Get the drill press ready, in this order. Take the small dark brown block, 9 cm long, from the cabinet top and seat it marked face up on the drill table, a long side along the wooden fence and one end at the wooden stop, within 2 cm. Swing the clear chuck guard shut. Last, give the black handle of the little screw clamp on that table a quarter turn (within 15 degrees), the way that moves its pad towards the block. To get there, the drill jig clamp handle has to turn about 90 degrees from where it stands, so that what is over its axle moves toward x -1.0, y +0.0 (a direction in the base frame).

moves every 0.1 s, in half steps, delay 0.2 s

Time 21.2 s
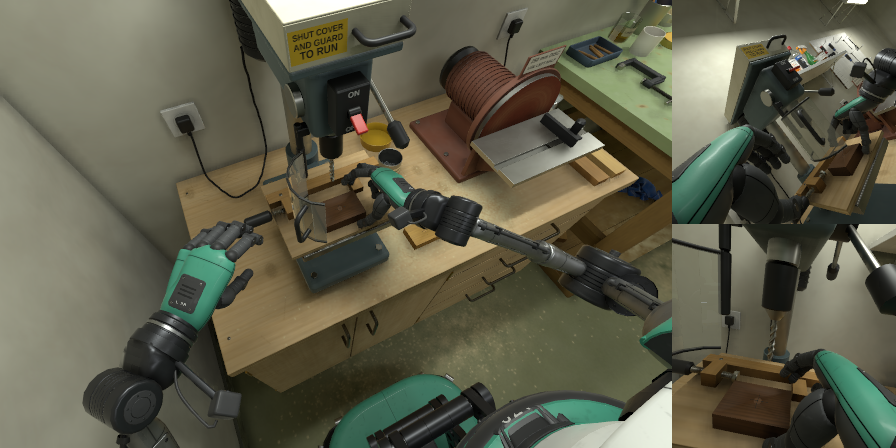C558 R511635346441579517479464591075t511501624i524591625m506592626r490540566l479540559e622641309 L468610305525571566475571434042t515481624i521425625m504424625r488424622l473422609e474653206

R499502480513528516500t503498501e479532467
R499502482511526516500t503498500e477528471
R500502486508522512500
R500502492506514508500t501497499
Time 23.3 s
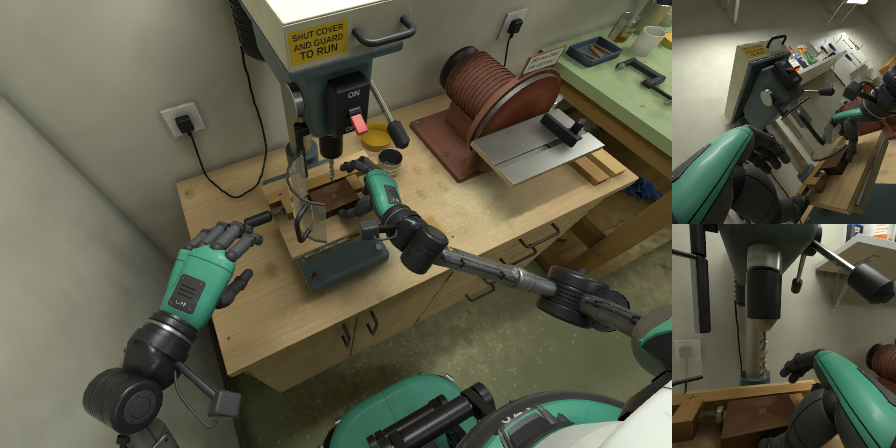C558 R506634353438565543511452587077t515499624i524591625m506592626r490540566l479540559e612648303 L468610305525571566475571434042t515481624i521425625m504424625r488424622l473422609e474653206

Rt499501500
hold
hold
R510498494 L504500506
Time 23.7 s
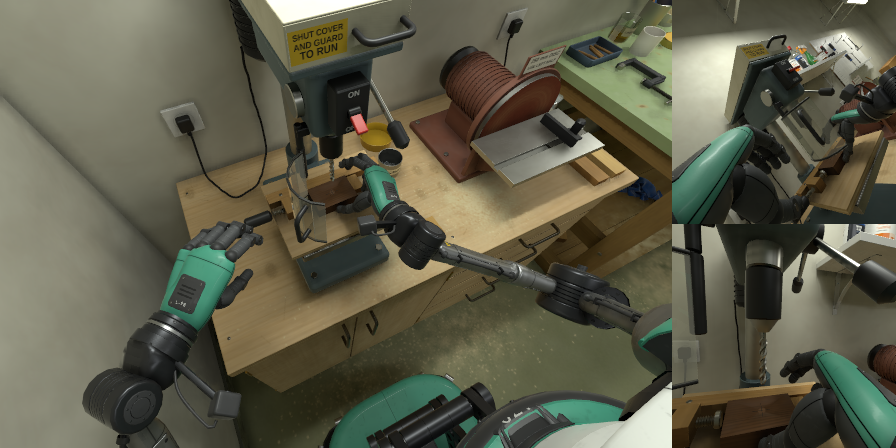C558 R505634355438565544511452587076t515501625i524591625m506592626r490540566l479540559e611647304 L468610305525571566475571434042t515481624i521425625m504424625r488424622l473422609e474653206

R525494483 L510500514
R549490474t500499500 L517500517
R571486472502500500500t501501500 L519500519500502500500
R592484489e588490495 L519500519
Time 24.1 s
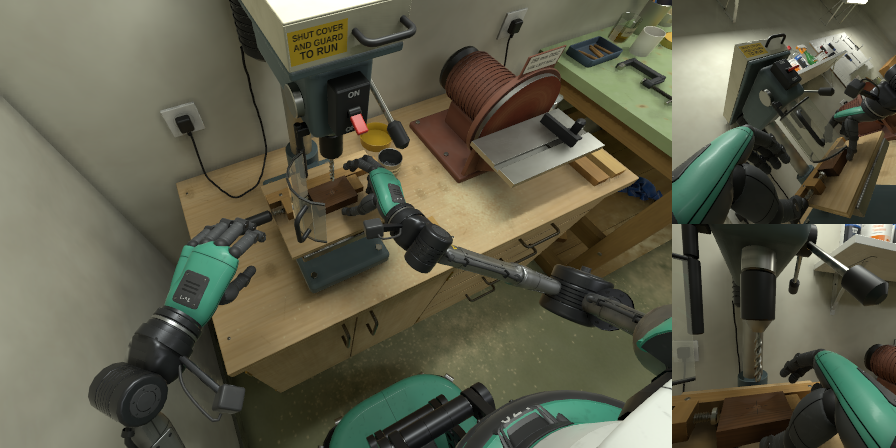C558 R509633353438565544511452587076t514501625i524591625m506592626r490540566l479540559e614648303 L470610306525571566475571434042t515481624i521425625m504424625r488424622l473422609e474653207

R602482510e604476498 L517500519
R607482528e612464496 L517500519
R607482534e614452490 L517500519500502500500
R601482533e610442486 L517500517
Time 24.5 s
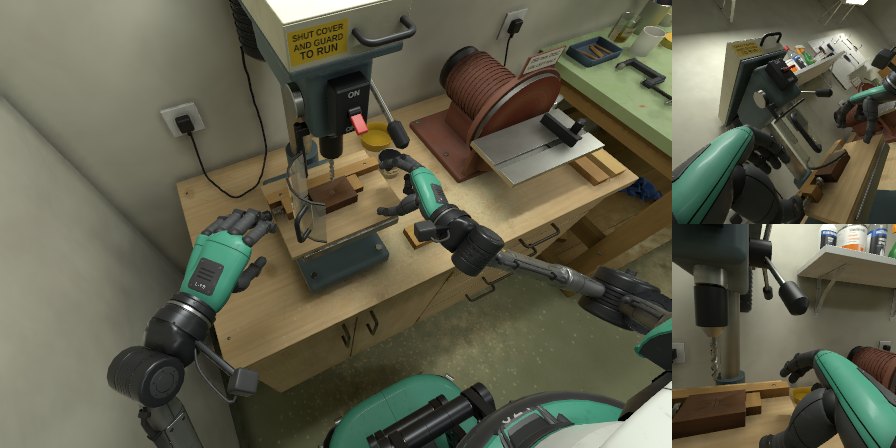C558 R526630351438565544511451587075t515502625i524591625m506592626r490540566l479540559e631646301 L473611310526571566475571434042t515481624i521425625m504424625r488424622l473422609e474653209

R589482527502500500500e597438483 L515500516
R565486520e570448486
R538492513e542464491
R516496505
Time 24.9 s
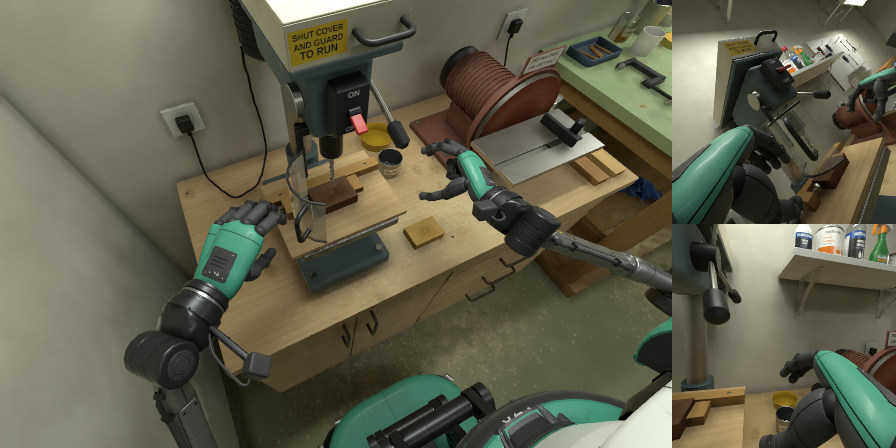C558 R549626358438565544511451586074t515502625i524591625m506592626r490540566l479540559e654635298 L477611314526571566474571434042t515481624i521425625m504424625r488424622l473422609e474653212

hold
R500498500 L500500500
hold
hold
hold
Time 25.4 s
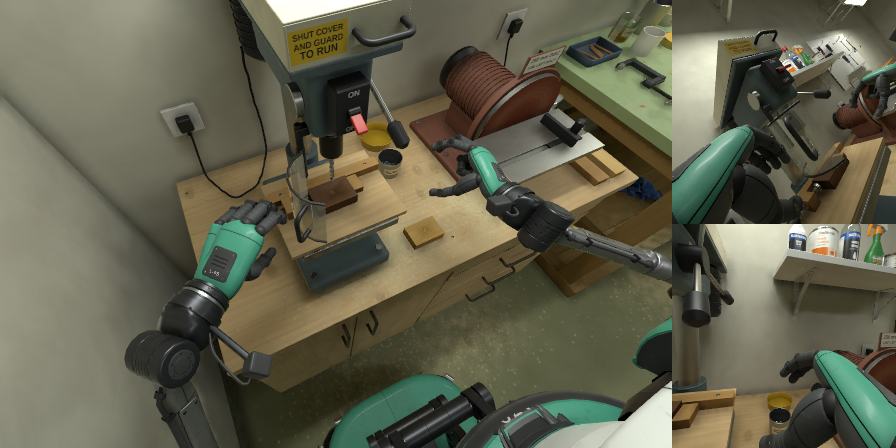C558 R552626359438565544511451587074t515502625i524591625m506592626r490540566l479540559e660630297 L477611314526571566474571434042t515481624i521425625m504424625r488424622l473422609e474653212

L510498504
L524498509500500502500
L542496511498500502500
L556496510494500502500
L564498512494498502500
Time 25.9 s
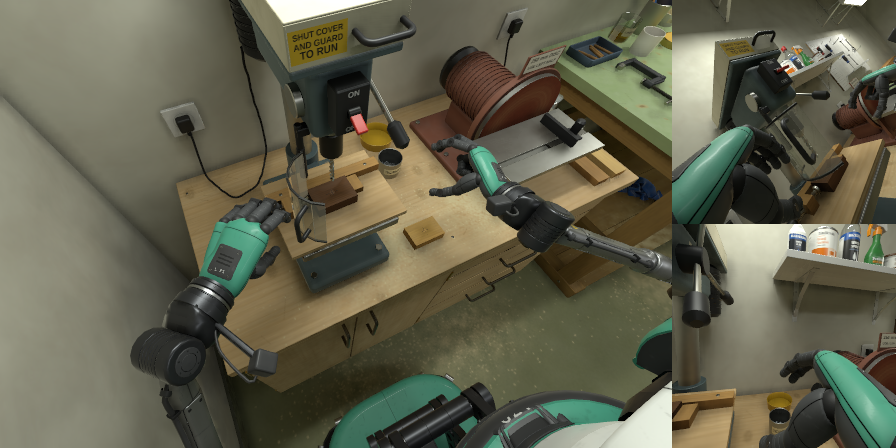C558 R552626359438565544511451586074t515502625i524591625m506592626r490540566l479540559e660630297 L479611315526571566474571434042t515481624i521425625m504424625r488424622l473422609e474653212

L565500518494496502500i500498500e509504524
L563500524496490502500e517508529
L559500530498482500500
L555500534500472500500
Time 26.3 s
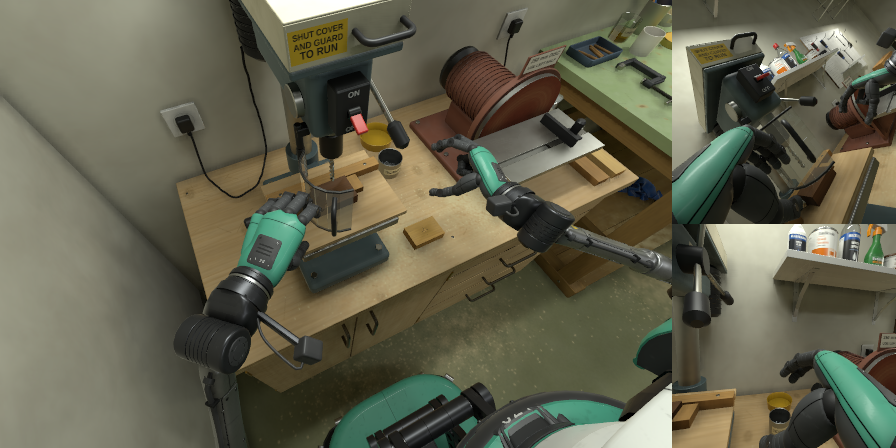C558 R552626359438565545511451586074t515502625i524591625m506592626r490540566l479540559e660630297 L491610318524574563473567431041t515481624i521426625m504425625r488424622l473422609e475653215

L549500536502466500500
L541500537504464500500
L535498537506464500500
L527500535506466502500e547508536
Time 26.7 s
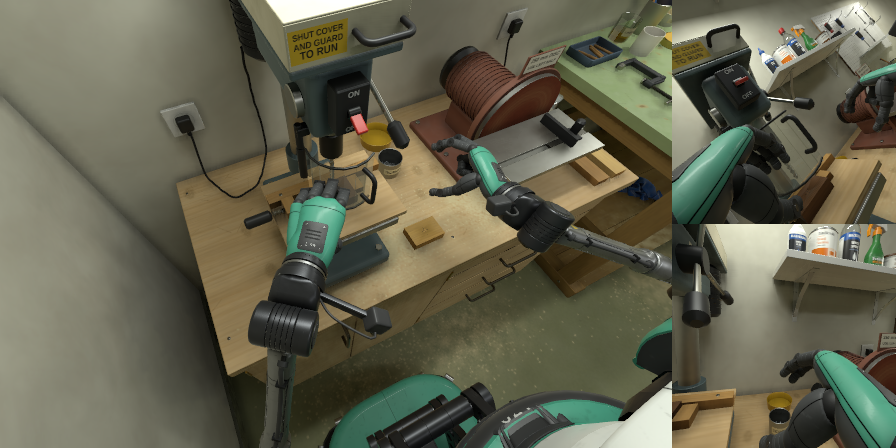C558 R552626359438565545511451586074t515502625i524591625m506592626r490540566l479540559e660630297 L503611325512574566487567427042t515482624i521425625m504425625r488424622l473422609e482656223

L521502533504466502500m500499501e529500533
L515502527504472502500e517496527
L511498522504480502500e511496522
L506500512502488502500e506498514
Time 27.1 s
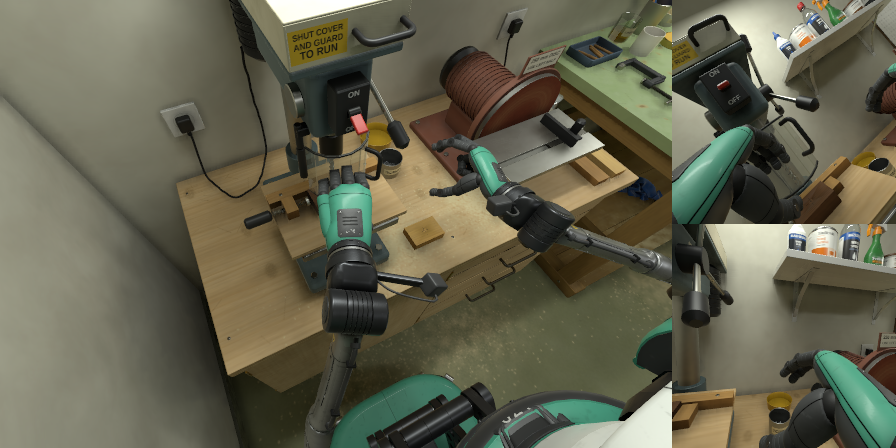C558 R552626359438565545511451586074t515502625i524591625m506592626r490540566l479540559e660630297 L509611332495572569505569428042t515482624i521425625m504425625r488424622l473422609e491658231

Lm500497500
L498502504m500496500
R500500502 Lm499495500
L498502500
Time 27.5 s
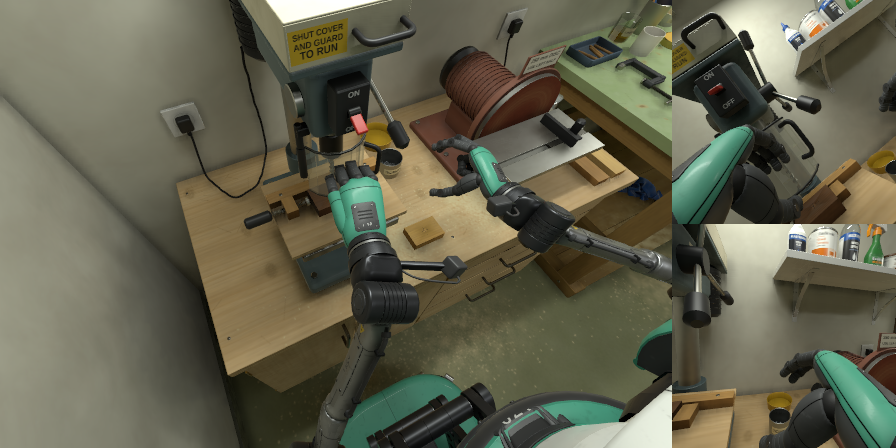C558 R552626359438565545511451586074t515502625i524591625m506592626r490540566l479540559e660630297 L510610335487570570512571431041t515482624i521424625m504427625r488424622l473422609e493657234

L500502492496500496500m499494501r500499500e492498498
L499500480494500492500m500494501e482496497
L487496462489502484500e472494491
L464494447485502478500m501501500e473496485
L434494448483500473500m500503500e477498485
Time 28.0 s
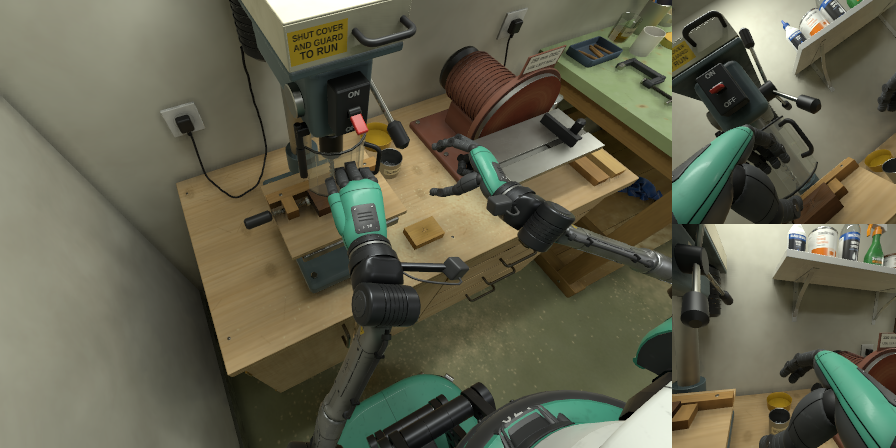C558 R552626359438565545511451586074t515502625i524591625m506592626r490540566l479540559e660630297 L510611333489572568514569429043t515482624i521424625m503422625r488424622l473422609e492657233

L413500461481500471500
L401510481481500471500m500502500
L398520500481500473500
L402530515481500473500
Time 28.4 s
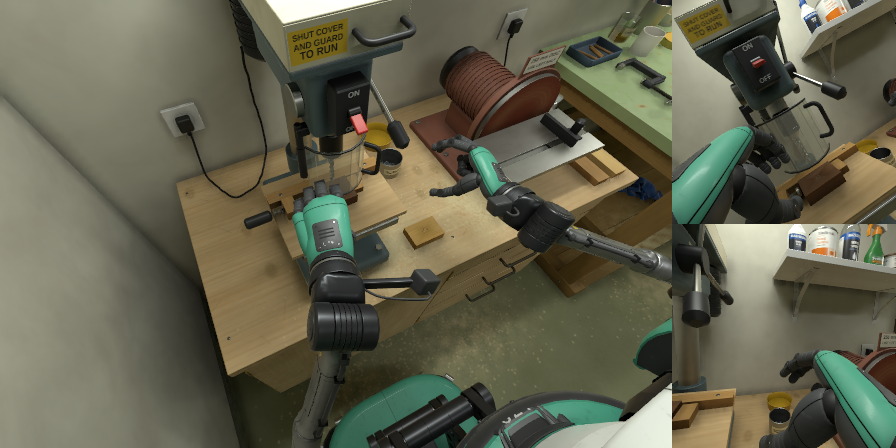C558 R552626359438565544511451587074t515502625i524591625m506592626r490540566l479540559e660630297 L499610323504580560526557422042t515482624i521424625m504424626r488424622l473422609e486656230

L409534527483500473500
L413538533483500475500
L417542537485500476500
L419542539485498478500
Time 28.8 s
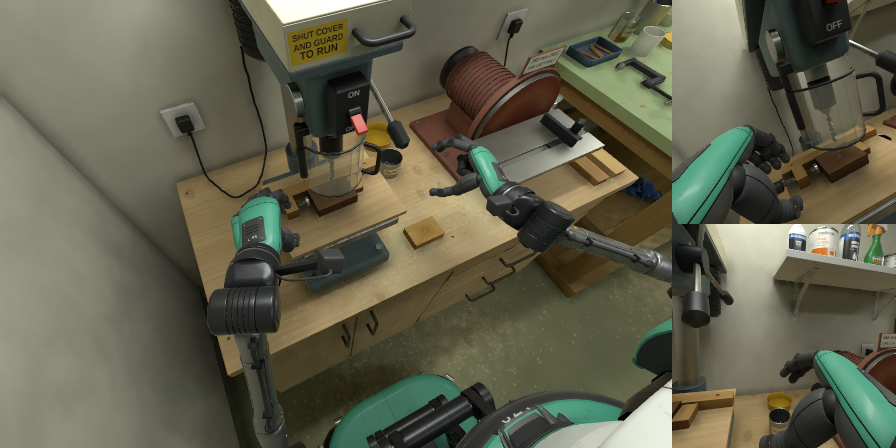C558 R552626359438565544511451586074t515502625i524591625m506592626r490540566l479540559e660630297 L479616325522585548535540415042t515482624i521424625m504425625r488424622l473422609e482654231

L423542539487498478500
L443544536489498482500
L467546531492498488500
L493540522
